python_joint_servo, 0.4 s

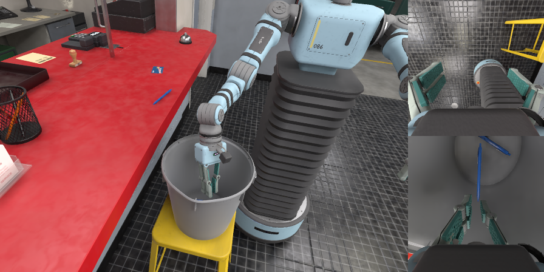R joints 52 17 35 -156 72 -61, 586 -324 837, 33 16 -93, -69 72 -12, 18. L joints 68 0 46 0 -114 0, 552 212 993, 0 0 -100, 0 -100 0, 120. Torso joints 365. Camera 1061 -282 1403, -78 -13 -61, -22 97 7
right.servo_j([0.914, 0.297, 0.618, -2.717, 1.265, -1.068])
right.gripper.move(0.018)
left.servo_j([1.194, 0.000, 0.803, 0.000, -1.996, 0.000])
left.gripper.move(0.120)
torso.move(0.365)

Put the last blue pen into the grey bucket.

right.servo_j([0.906, 0.297, 0.594, -2.715, 1.225, -1.076])
right.gripper.move(0.028)
left.servo_j([1.195, 0.000, 0.800, 0.000, -1.995, 0.000])
